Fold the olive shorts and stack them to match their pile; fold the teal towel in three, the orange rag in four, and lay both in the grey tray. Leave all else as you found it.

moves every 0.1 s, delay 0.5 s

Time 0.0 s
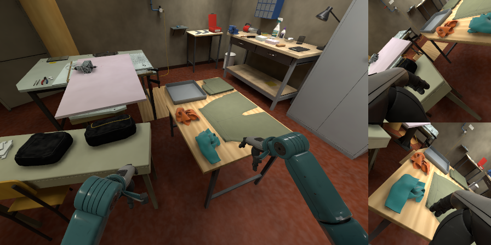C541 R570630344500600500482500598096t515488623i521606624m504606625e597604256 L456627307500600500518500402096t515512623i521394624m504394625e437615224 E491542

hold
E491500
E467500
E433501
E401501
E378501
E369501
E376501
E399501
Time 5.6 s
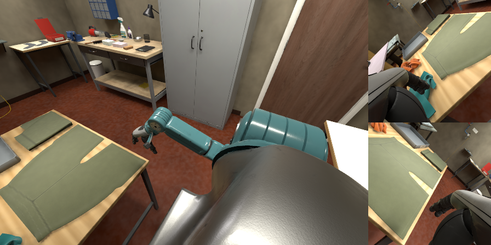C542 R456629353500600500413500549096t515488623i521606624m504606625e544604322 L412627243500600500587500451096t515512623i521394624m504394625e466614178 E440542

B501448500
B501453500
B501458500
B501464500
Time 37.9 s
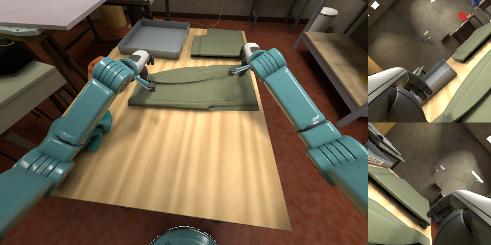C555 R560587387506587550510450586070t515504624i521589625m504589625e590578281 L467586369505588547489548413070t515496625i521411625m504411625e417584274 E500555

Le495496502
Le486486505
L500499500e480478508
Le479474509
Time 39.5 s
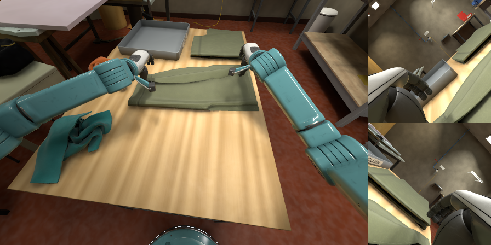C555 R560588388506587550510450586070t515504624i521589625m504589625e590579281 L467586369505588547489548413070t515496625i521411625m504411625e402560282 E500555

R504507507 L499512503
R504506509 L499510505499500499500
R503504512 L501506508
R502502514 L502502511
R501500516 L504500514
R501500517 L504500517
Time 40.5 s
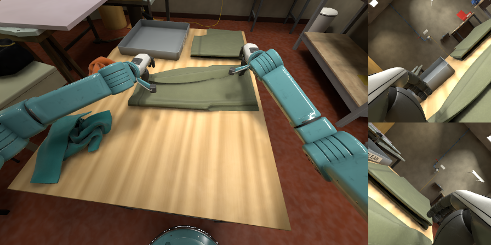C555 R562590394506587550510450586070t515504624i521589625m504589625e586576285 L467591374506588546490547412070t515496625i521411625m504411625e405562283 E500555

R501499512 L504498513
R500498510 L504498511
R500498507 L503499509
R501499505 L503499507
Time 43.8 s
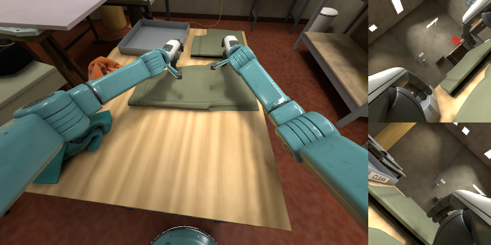C555 R544589408501579561502439579070t515504624i521589625m504589625e570571292 L495589399519579558475561424070t515496625i521411625m504411625e437560295 E500555

R497495503 L505496503
R500491500501501500500 L501492501501499500500e498495502
R503487499 L498486500e490492503
R504484498500501500500 L497483499500498500500e486492504
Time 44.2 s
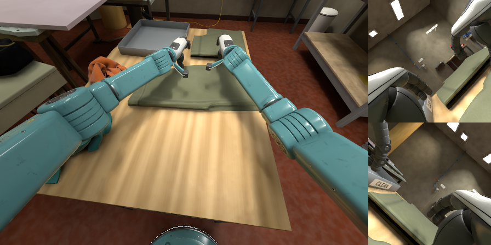C555 R539589411499577564499436577070t515504624i521589625m504589625e565569293 L502589404523577560473564428070t515496625i521411625m504411625e450557296 E500555

R505481497500501500500 L496482499
R506482497500501500500e512497501 L495482498
R507485497500501500500 L495484498500499500500
R505488497 L495488498
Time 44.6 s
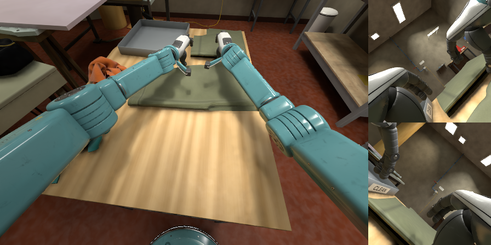C555 R539585412499575566500434575070t515504624i521589625m504589625e564568294 L503585405523575562474566429070t515496625i521411625m504411625e451555296 E500555

R503494499
L499498500
hold
hold
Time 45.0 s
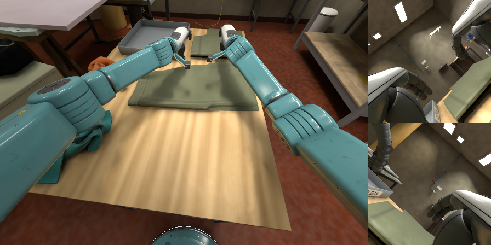C555 R541578411500575566501434575070t515504624i521589625m504589625e569567294 L501578404521575562476566429070t515496625i521411625m504411625e445552297 E500555

hold
R500496500 L500496500e502499498
R501490499e493492497 L500490500e506496495
R500482499e489485495 L500483499e510489493
R500479499501501500500e488477495 L500479499501500500500e514482491
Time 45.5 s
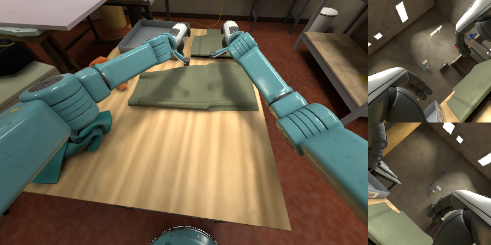C555 R542576410500576566501434576070t515504624i521589625m504589625e570567294 L501576404521575562476566429070t515496625i521411625m504411625e443552298 E500555

R500476499e489471495 L500476500e516476490
R500472499e489468495 L501471499e516471491
R500473499e489467496 L500466497501500500500e510470492
R501476500e490466496 L499463496502500500500e505470492
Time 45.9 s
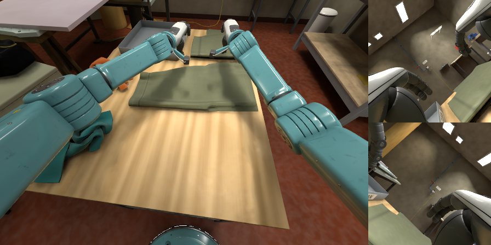C555 R542575412500575566501434575070t515504624i521589625m504589625e568566295 L501575406521575562476566429070t515496625i521411625m504411625e445552298 E500555

R500479500e490464496 L500462495503500500500e502470492
R500478500e490462497 L500460495503500500500e501470493
R500478500e490461497 L500462495503500500500e502471493
R500474498501500500500e493464496 L500462494503500500500e501472493
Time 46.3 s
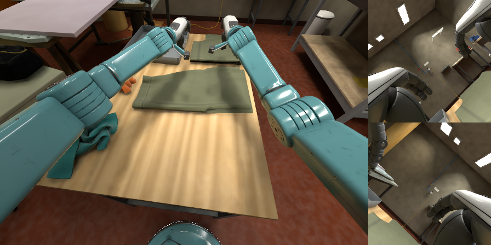C555 R542573417501575566502434575070t515504624i521589625m504589625e563563298 L501572410521574563476567430070t515496625i521411625m504411625e451550299 E500555

R499466496502500500500e496467494 L500460494503500500500e500471493
R499461495502500500500e498469494 L500458494503500500500e500469493
R500462495502500499500e499470494 L500462494e501470493
R501464495502500499500e500471494 L500464495502500500500e501472493
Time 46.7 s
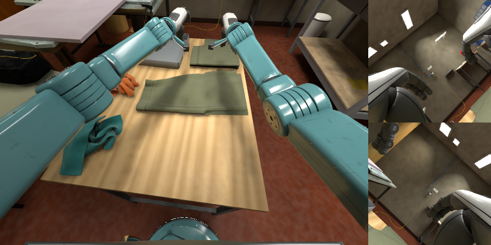C555 R542573422501575566502434575070t515504624i521589625m504589625e559556301 L501565413521572566476570433070t515496625i521411625m504411625e451547301 E500555

R500463495503500500500e500472494 L500464495502500500500e501472493
R500463495e499471494 L500464494503500500500e501472493
R500463495502500500500e499471494 L500463494e500472493
R500465496502500500500e499471494 L500466495502500500500e501473493
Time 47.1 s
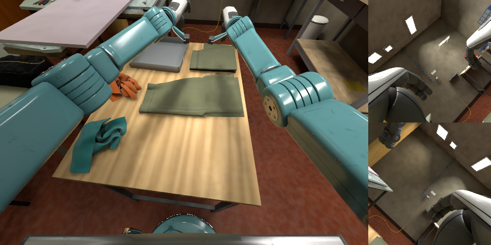C555 R542567425501573569501431573070t515504624i521589625m504589625e557553304 L501557416521569569476572435070t515496625i521411625m504411625e451545303 E500555

R500465496502500500500e500473495 L500466495502500500500e501474494
R500468496502500500500e500475495 L500468495502500500500e501475494
R500468495502500500500e500476495 L500468495502500500500e500475494
R500471496502500500500e499474495 L500472495502500500500e502476494
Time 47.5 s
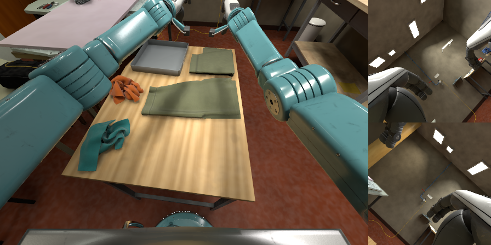C555 R542561427501570571501429570070t515504624i521589625m504589625e557549305 L501551417521567571475574438070t515496625i521411625m504411625e452541304 E500555

R500478497e496470495 L500478496e506478493
R500488498e497480497 L500488498e505486495
Le502495498
hold
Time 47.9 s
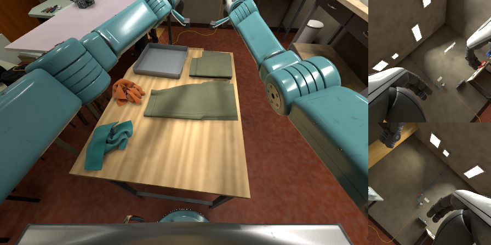C555 R542555428501568573501427568070t515504624i521589625m504589625e557547306 L500546419521565573476576440070t515496625i521411625m504411625e452539305 E500555

hold
hold
hold
R502503493499500500500t500505500i500495500m500495500 L495505493498499500500t500497500i500505500m500505500
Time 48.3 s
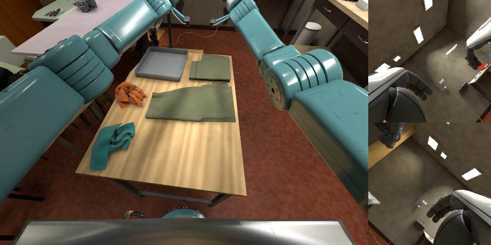C555 R542555429501568574501426568070t515504624i521589625m504589625e556545307 L501546420521564574475577441070t515496625i521411625m504411625e454538305 E500555

R505508484497500500500t500509500i500494500m500497500 L489511486496498501500
R507514474494499500500t500503500i500498500m500498500 L481516477494497501500t500497500
R507516468493499500500t500504500i500497500m500498500 L478518470493497501500t500501500i500501500m500501500e451522495
R508518465492499500500t500499500i501500500 L476521467492497501500t500494500i500505500m500502500e453519492
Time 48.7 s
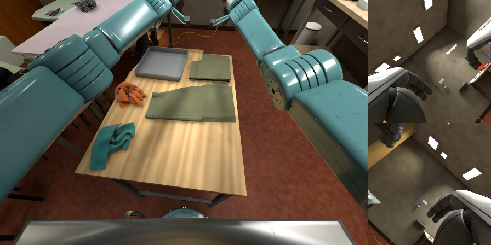C555 R542555429501567574501426567070t515504624i521589625m504589625e556545307 L500545420521564574476577441070t515496625i521411625m504411625e454538305 E500555

R508518464492500500500i500499500 L476522467491497501500t499500500i501500500m500501500e459516491
R508519464491500500500i500501500 L476523468491496501500t500498500i500502500m500501500e464515489
R508518465491500500500 L476522469491496501500i500498500m500499500
R509517465492499501500 L476521468491497501500
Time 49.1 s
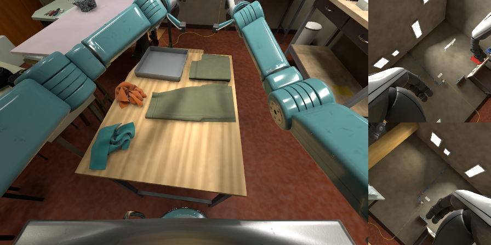C555 R545561418501573568501432573060t515510624i521584625m504586625e566562303 L492553409517570569478571433063t515493625i521416625m504415625e436549304 E500555

R509518465492499501500 L476522468490497501500
R509519466491500500500e519516483 L476523469490496501500
R509519466491500500500 L476523469491496501500
R509519466492500500500 L475522468491497501500
